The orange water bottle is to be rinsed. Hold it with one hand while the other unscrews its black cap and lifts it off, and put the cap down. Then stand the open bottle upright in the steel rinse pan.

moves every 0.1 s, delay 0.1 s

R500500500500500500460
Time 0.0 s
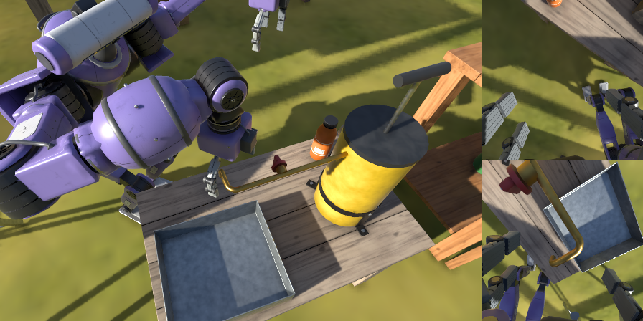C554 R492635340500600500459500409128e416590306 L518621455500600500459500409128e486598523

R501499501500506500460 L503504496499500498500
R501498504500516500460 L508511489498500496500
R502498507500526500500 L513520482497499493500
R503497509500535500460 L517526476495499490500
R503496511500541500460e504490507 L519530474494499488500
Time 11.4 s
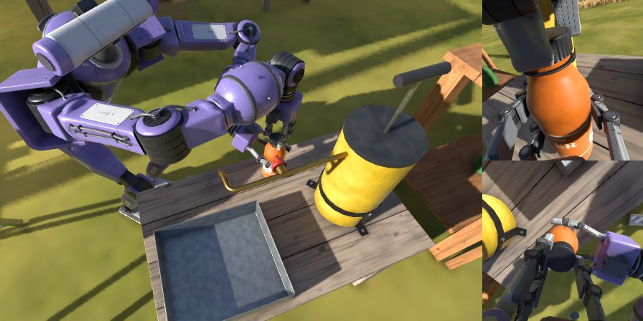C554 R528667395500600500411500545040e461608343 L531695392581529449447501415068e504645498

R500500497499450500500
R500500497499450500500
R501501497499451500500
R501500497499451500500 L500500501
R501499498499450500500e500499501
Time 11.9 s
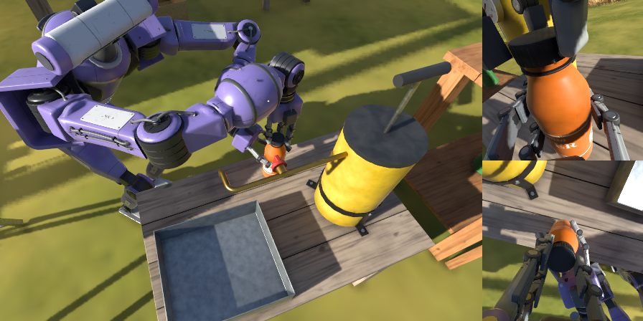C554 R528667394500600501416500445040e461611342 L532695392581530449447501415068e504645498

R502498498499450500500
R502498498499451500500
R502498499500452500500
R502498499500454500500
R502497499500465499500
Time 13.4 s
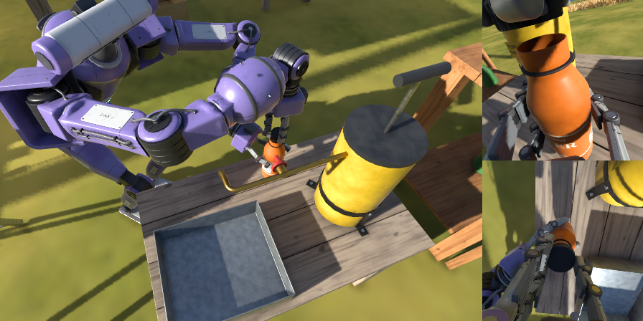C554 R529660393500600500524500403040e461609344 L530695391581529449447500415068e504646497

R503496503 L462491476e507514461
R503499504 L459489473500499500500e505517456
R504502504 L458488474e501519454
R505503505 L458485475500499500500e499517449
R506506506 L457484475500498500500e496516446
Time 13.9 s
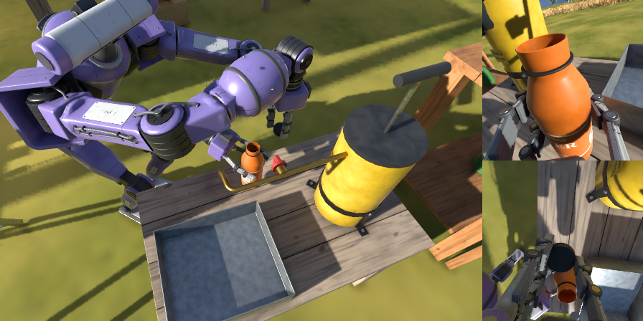C554 R531658395500600500524500403040e463609348 L507689377582529451448500414068e506656471

R507509507 L458483475e492514444
R507510507 L459482476e486519448
R507512507 L464485478500499500500e471553466
R507512506 L472486482e452581483
R506514506 L477487485499498499500e443578485
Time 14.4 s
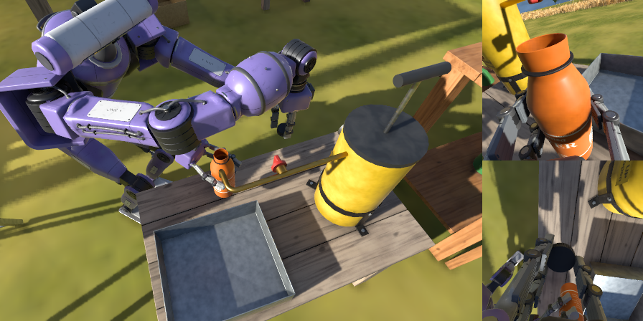C554 R535663399500600500523500403040e466612353 L485680364583531453450501413068e493679448

R508521508 L474484480498498499500e438561473
R511529510 L470482472499497499500e435544459
R512539512 L475483465499496499500e438527455
R512545511 L483486459499496499500e444515459
R511549510 L493492456499497499500e450509467
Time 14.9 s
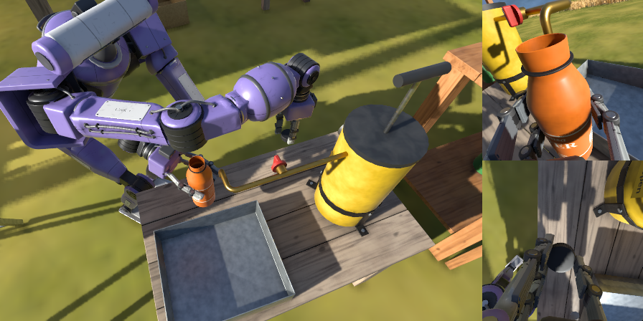C554 R540677404499600500524501403040e469619359 L472672351585530457455500411068e465699432

R509550508 L502498454500498499500e459503473
R507548507 L511504454500498499500
R505544505 L516508454499498499500
R503538503 L518510458
R502532502 L519511463499500500500
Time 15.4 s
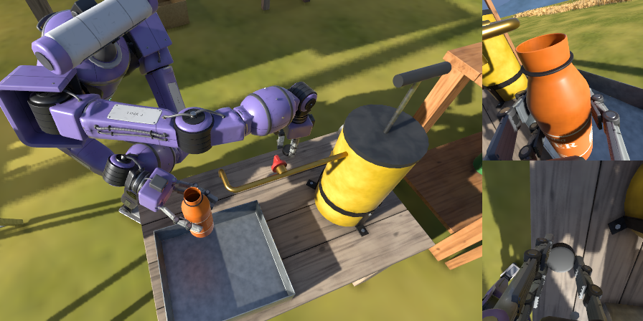C554 R544703408499600500523501403040e470633368 L474671326588530464462500408068e447698415

R502527502 L518510469499499500500
R501523501 L516509473
R501518500 L514508478500500500500e505488490
R500513501 L512507482
R500510500 L510505486
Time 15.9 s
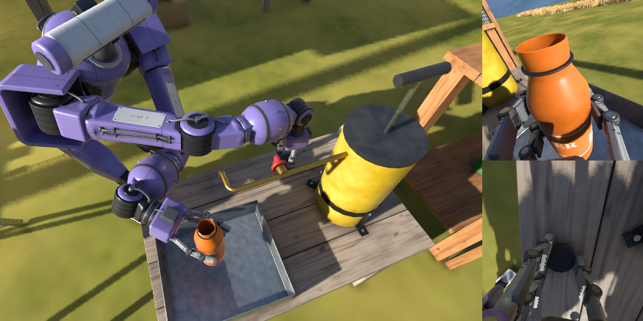C554 R545718409500600500524501403040e470641373 L483677310589530466464500407068e446691407

R500507500 L507504490
R500504500 L504502495
hold
L501500500
hold
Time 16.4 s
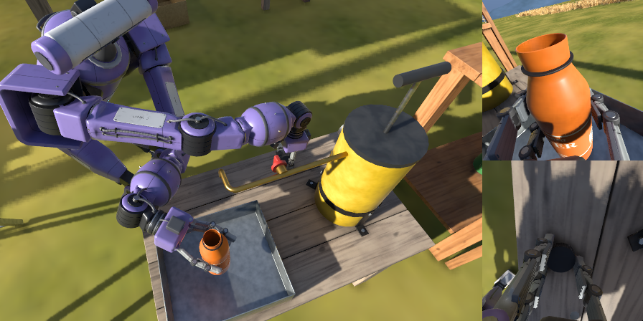C554 R545720409500600500523500403040e470643374 L486679305589530465464500407068e447689405

R500503500500500500526 L501501500500499500500
R500504500 L501508500
R500505500 L500518500
L500525500
L501528500
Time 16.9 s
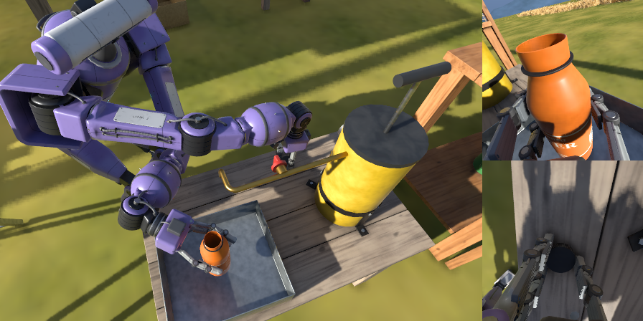C554 R545721409500600500523500403052e470643374 L486684305589530466465500407068e445691406

L500526500
R500500501 L499523500
L500519500e501504504
L500516500e501503503
L500512500e500502503
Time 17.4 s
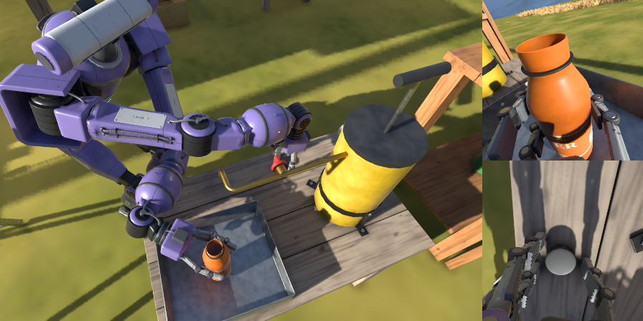C554 R545722409500600500523500403066e470643374 L486697305589529466464500407068e444694408

L499508500
L500504500
hold
hold
R500490500 L501501500500500500540
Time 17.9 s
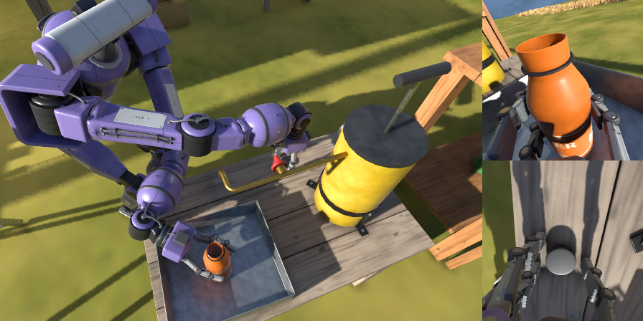C554 R545722409500600500523500403066e470643374 L486700305589529466464500407068e444694409

R500478500 L501501500500500500540
R501466499 L501501500500500500540
R501460498 L500501500500500500540
R501459499 L500500500500500500529
R501463498
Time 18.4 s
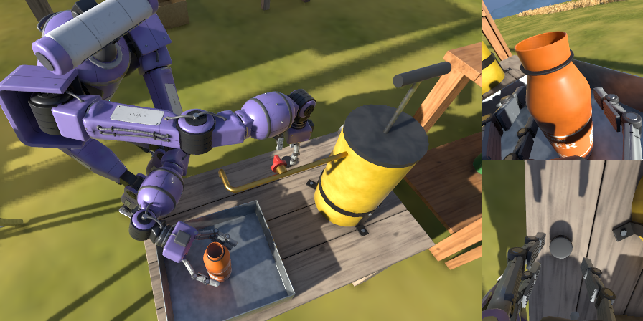C554 R545706408500600500524500403066e471636370 L486701305589529466464500407108e444694409

R502472498 L500500500
R502481499
R500491499
R500497499 L500498500
L498491501
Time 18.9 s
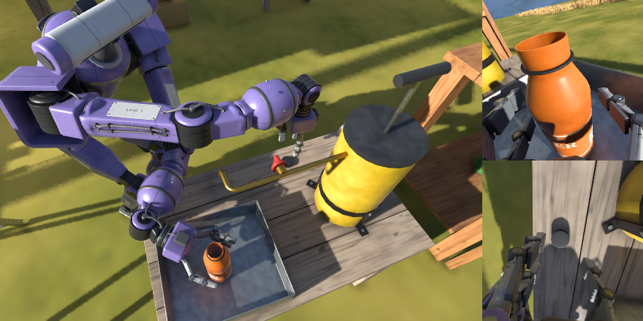C554 R546694408500600500523500403066e471628369 L486700305589529466464500407110e444694409

L496483502
R500500501 L488476505
L479473508
L469474511
L462477514e488502499
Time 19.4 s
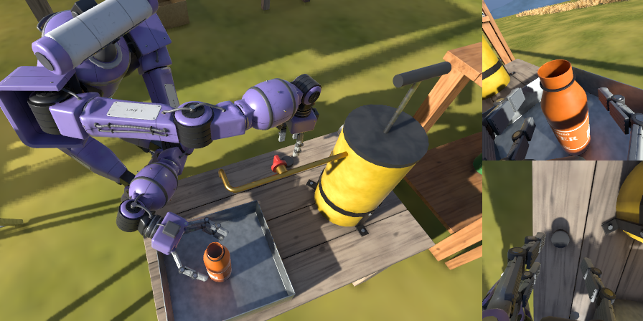C554 R546694408500600500523500403066e471628370 L477688309589530466464500407110e441695408

L461482515e488503499
L465487513e487503499
L473492510
L481494507
L490498504
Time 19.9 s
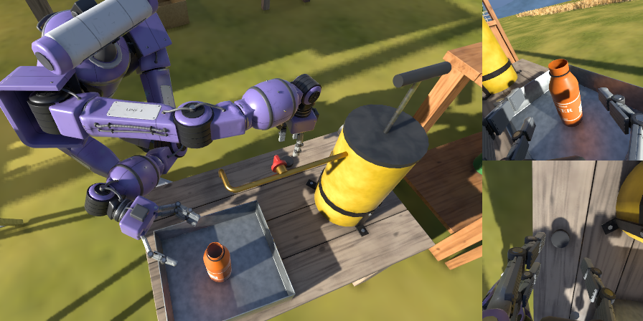C554 R546694408500600500523500403066e471628370 L460681315589530466464500407110e435696408

hold
hold
hold
hold
hold
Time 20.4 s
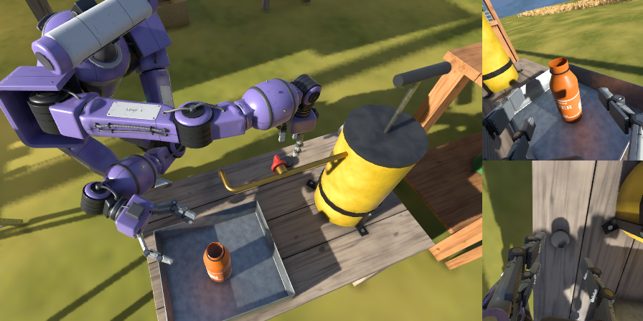C554 R546694408500600500523500403066e471628370 L459681315589529466464500407110e435696408

hold
hold
hold
hold
hold
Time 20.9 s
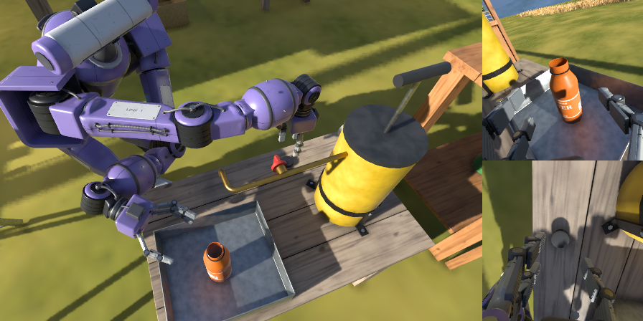C554 R546694408500600500523500403066e471628370 L460681315589529466464500407110e435696408

done
